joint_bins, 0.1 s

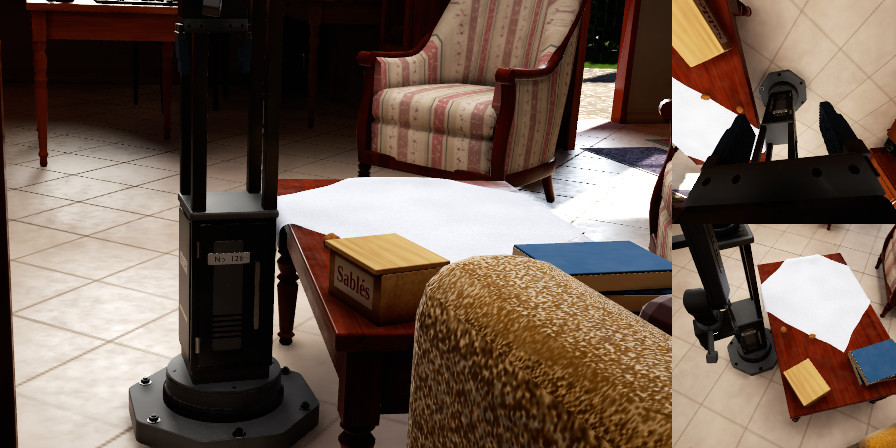R joints 9 47 117 7 17 -15, 354 -96 354, 0 3 -100, 0 -100 -3, 80. Camera 1801 -364 513, -92 30 -26, 30 95 5

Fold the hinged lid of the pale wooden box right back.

129 141 113 162 134 94 124
